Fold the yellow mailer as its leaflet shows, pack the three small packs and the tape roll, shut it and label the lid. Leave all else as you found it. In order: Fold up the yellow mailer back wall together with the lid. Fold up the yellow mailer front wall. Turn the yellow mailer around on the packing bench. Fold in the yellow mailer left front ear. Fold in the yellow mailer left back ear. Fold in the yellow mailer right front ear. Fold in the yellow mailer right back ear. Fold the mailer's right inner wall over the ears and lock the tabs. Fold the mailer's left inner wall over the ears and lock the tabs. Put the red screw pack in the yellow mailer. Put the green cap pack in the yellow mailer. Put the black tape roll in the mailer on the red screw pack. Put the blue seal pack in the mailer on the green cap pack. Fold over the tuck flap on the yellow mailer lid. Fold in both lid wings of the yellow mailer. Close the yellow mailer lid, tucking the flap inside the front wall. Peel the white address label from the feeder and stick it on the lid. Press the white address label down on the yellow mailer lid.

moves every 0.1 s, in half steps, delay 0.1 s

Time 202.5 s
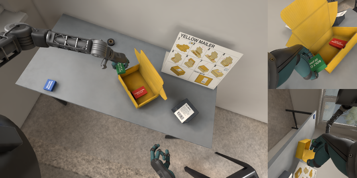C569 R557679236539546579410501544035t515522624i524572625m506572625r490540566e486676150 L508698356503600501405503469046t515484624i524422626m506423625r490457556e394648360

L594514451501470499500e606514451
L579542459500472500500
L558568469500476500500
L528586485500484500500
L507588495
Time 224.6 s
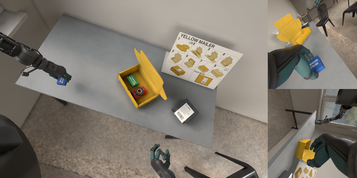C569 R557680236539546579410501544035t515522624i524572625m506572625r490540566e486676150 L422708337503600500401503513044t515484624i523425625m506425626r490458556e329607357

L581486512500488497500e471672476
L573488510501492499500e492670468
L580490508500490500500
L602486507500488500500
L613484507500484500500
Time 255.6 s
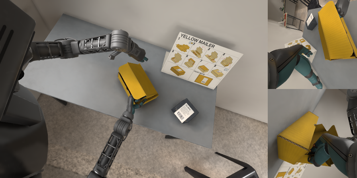C569 R541699308590507544457491590000t516530623i522543623m505543623r490543556e467691186 L527670360497581558411471535096t515513623i524394624m506393626r490460566e440670359

L578552433469472531500e589444457
L573558442469472528500e577434470
Rt504516495m500492495 L569562452467472527500e568430470
L563564458467472524500e562436459
L548564468471476520500e548452454
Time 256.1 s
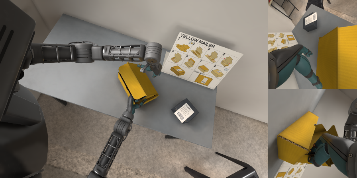C569 R541699308590507544457491590000t516530623i522543623m505543623r490543556e467692186 L545684343461588528414455522096t515513623i524394624m506393626r490460566e461653349

L532564478478482515500
L512558487488490508500
L500546494494496500500
L494530500
hold
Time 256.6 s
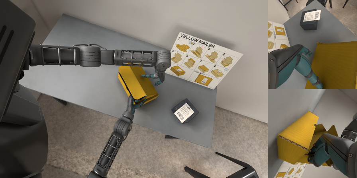C569 R541699308590507544457491590000t516530623i522543623m505543622r490543556e467692186 L550698338451586511416450519096t515514622i524394624m506393626r490460566e465650342

Lt500498501
hold
Rt502513496i499497498m500493496 Lt500497501
Rt501505499i500499500m500498499 Lt500496501
R501498501t500499500i500501500m500501500
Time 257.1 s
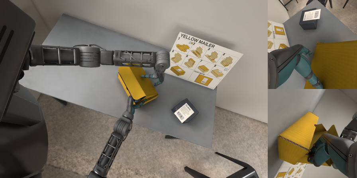C569 R541699308590507544457491590000t517529623i522543623m505543622r490543556e467692186 L550698338451586512416450519096t515515622i524394624m506393626r490460566e465650342

Rt500497500i500503500m500503500 Lt500495502
Rt500496500i501506501m500505500
Rt499486500i502524502m499524502r500499504 Lt501494502
Rt499473500i502533503m500533503r500498506 Lt501494502
Rt499464499i501540502m500542502r500498508 L497504500t501494502
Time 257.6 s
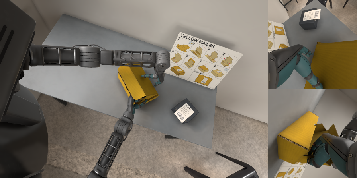C569 R541699308590507544457491590025t516518624i524558625m505559624r490542558e467691186 L550698338451586512416449519096t515514622i524394624m506393626r490460566e465650342

Rt500475499i500539500m501541501 Lt501494502
Rt500487498i499527498r500500504
Rt500498499i499514497m501514499r500500502
Lt502495502
hold
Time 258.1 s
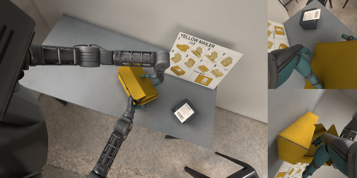C569 R541699308590507544457491590096t516488623i523602625m506606626r490540566e467691186 L550698338451586512416450519096t514512623i524394624m506393626r490460566e465650342

hold
hold
Lt503495502
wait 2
R496498499
R473496486
R449494472
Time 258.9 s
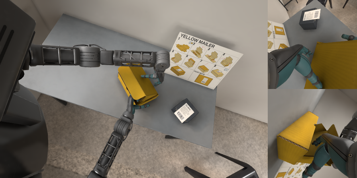C569 R541699308590507544457491590096t516488623i523602626m506606625r490540566e466692185 L550698338451586512416450519096t515512623i524394624m506393626r490460566e465650342

R458494451
R492490435
R525486423 L500508500
R539486419500500500500 L500512500500502500500t502498501
R525498425494498519500 L499516499500504500500
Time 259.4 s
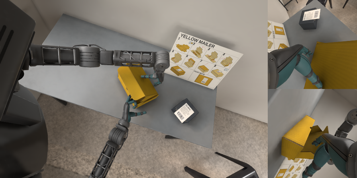C569 R537696293590507544457491590096t516488623i523602626m506606625r490540566e464686169 L550699338451586512416450519096t516511623i524394624m506393626r490460566e465650342

R500508438485494540500 L497516500
R484508453479492552500i501503499 L497514500500502497500
R472500469478490553500
R460492485475490553500e577420467 Lt499494502
R453486495475492553500i500502499e566434488 Lt499493502
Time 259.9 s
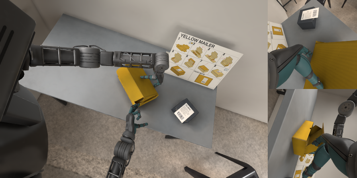C569 R535698280577545545455488589096t516488623i524604625m506606625r490540566e482666153 L550701338451586513416450521096t517514622i524394624m506393626r490460566e465651342

R445480506475492553500e558454508 Lt499493502
R445474515475492553500e555472523 Lt499493502
R444472525475490553500e551490542
R445470533475490553500 Lt499493502
R451472539474490552500 Lt499493502
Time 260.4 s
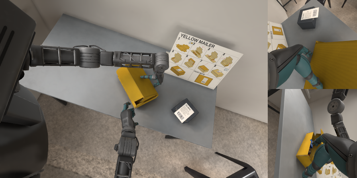C569 R520693283543583535455486588096t516488623i524601626m506606625r490540566e496660160 L550701338451586513416450521096t515513623i524394624m506393626r490460566e465651342

R459474541474490552500
R471478544472490551500
R481482545472492551500
R497490544472492551500
R511498541472492548500
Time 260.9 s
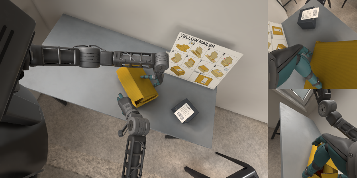C569 R510688293498599514454487588096t516488623i524601626m506606625r490540566e507661184 L550701338451586513416450521096t515511623i524394624m506393626r490460566e465651342

R511500526481494532500
R503500511
Lt501496501
Lt501497501
R500500500500500500500 Lt502498501
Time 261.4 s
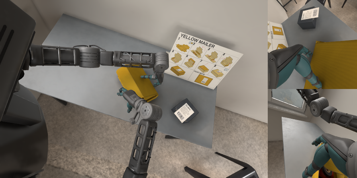C569 R511688297479598503453487587096t516488623i524601626m506606625r490540566e510661193 L550701338451586513416450521096t513510623i524394624m506393626r490460566e465651342

R500500500
Lt502499501
L497504500500500500500
Lt503499500
Lt503499500
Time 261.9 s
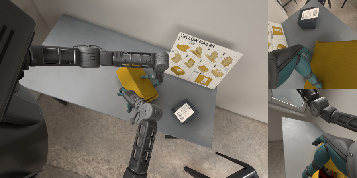C569 R511688298479598503453487587096t516488623i524601626m506606625r490540566e510661193 L550701338451586513416449521096t514511623i524394624m506393626r490460566e465651342

R501504501 L497502500t503500500
R510514507 L496500499
R519524509501500499500 L496498499
R522530512505502491500 Lt503501500
R520534511511504480500 L499500499t503501500
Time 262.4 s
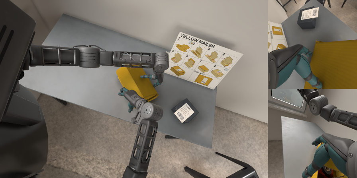C569 R514691299480598503453487587096t516488623i524601626m506606625r490540566e509662195 L549700338451586513416449521096t515510623i524394624m506393626r490460566e464651342

R519540509517504467500
R517542508522506458500 Lt502501500
R519542509525508455500
R520540511525508455500 Lt502502499
R525538512524506457500
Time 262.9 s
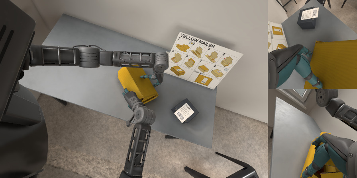C569 R520701303513597521453487587096t516488623i524602626m506606625r490540566e504667186 L549700338451586513416450521096t516511623i524394624m506393626r490460566e464652342

R526528513518504462500
R523508510512504475500 Lt501500499
R520486505508504486500 Lt502500500
R517476502505502491500
R514474502505502494500 Lt501499500
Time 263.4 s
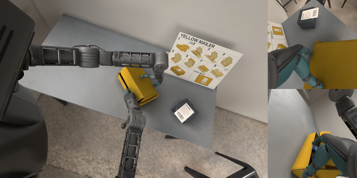C569 R526703305537587533453488587096t516488623i524602626m508607625r490540566e501669183 L550700338451586513416450521096t516513622i524394624m506393626r490460566e465651342

R510482501 Lt502499500
Lt502499500
Rm496498500 Lt504498501
Rm495498501 Lt503498501
Lt505498501
Rm494498501 Lt504498501
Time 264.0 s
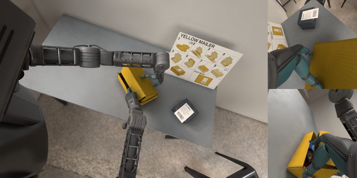C569 R527701305539586534452488587096t516488623i524602626m509608625r490540566e501668183 L550700338451586513417449521096t514513622i524394624m506393626r490460566e465650342

R512490505500500503500 L494512503500496497500t503497501
R524482509500498503500m494497500 L492516503500494497500t505497501
R520486508501498501500 L490522505t505497501
R507498501m494498500 L492524503t504493502
R494506495m494500500 L492528500t506490504
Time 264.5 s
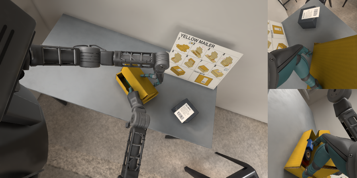C569 R529700306538586535449488585096t516488623i524602626m507605625r490540566e503667184 L550701338450586512417448519096t513519619i524394624m506393626r490460566e465651342

R491506495m494500500 L493528499t505488505
R493504496 L494528500498498496500t504486505
R496502499m495501500 L494528500t501483505
R494500497 L493528502t504482506
R493498496 L493530502t500481507
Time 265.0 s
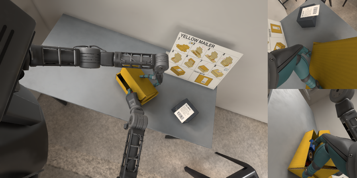C569 R527703305538586534450488586096t516488623i524602626m505605626r490540566e502668183 L549703338449585512417448519096t515522618i524394624m506393626r490460566e465651341

R493498496m496502500 L494532500
R494498497 L494532500t500480507i500501500
R497498500m496502499 Lt504478508
R499494501m496503499
Lt504478507
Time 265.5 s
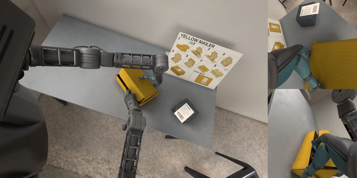C569 R526704304538586534450489586096t516488623i524602625m506604626r490540566e501668181 L549705338449585512417447519096t518524618i523393624m506393626r490460566e466651340

Rm496504499 Lt502478507
Lt501477507i501502501
R503490503m496504498 L494524500498498493500
R513484504503494503500m496505498 L490528507498490493500
R524478506503486503500 L485532513500482492500t500476507
R521478506503488503500m495504499 L485532510500484492500
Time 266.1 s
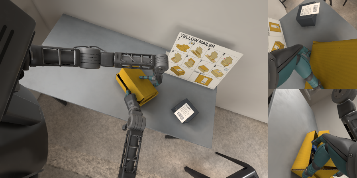C569 R527704304537586535446489584096t516488623i524602625m508607625r490540566e502667182 L549705339448585510417447516096t518523619i524394624m506393626r490460566e465652341

R509482505504496501500m493502499 L485534508500492489500t500476507
R494496497m494500500 L487530502498498485500i499499500
R496502496 L492524500497500486500t499483504
R497500497m495499500 L494520500498500487500t498484504
R499500499 L494520500498500487500t497486504i501502501
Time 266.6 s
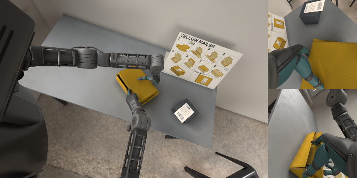C569 R528703304535586537442489581096t516488623i524602625m506609624r490540566e503666182 L548708339453588507413452511096t518516622i522393624m506393626r490460566e460658344

R497500500m496498501 L494520500498500487500t497487503
R500498500 L494520500498500490500t497487503i502501501
Rm496498501 L494520500498502493500t496488503
L494518500t496489502i503501500
Rm495498500 L494516500i503502501
